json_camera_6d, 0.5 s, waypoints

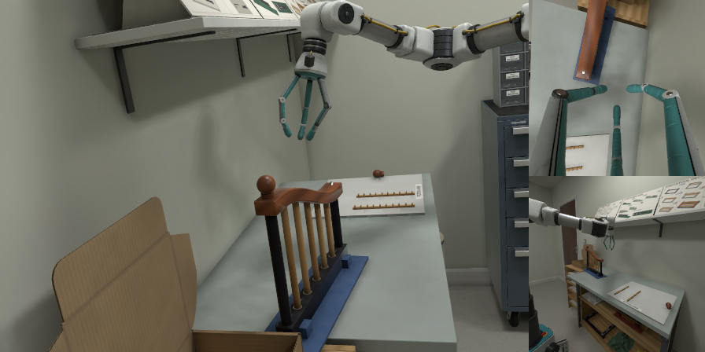R 90 -105 1240, -16 99 5, -77 -16 62, 44, tips 0 -28 200, 25 14 199, -24 14 200. Base. Camera 560, -14 -96 -25
{"arm": {"position": [0.090, -0.105, 1.240], "rotation": [-0.614, -0.064, -0.786, -0.772, -0.159, 0.616], "gripper": 0.044, "thumb": [0.000, -0.028, 0.200], "index": [0.025, 0.014, 0.199], "middle": [-0.024, 0.014, 0.200]}, "base": [0.000, 0.000, 0.000]}

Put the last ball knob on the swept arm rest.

{"arm": {"position": [0.090, -0.105, 1.243], "rotation": [-0.614, -0.065, -0.787, -0.772, -0.158, 0.616], "gripper": 0.044, "thumb": [0.000, -0.028, 0.200], "index": [0.024, 0.014, 0.199], "middle": [-0.025, 0.015, 0.200]}, "base": [0.038, -0.133, -0.252]}
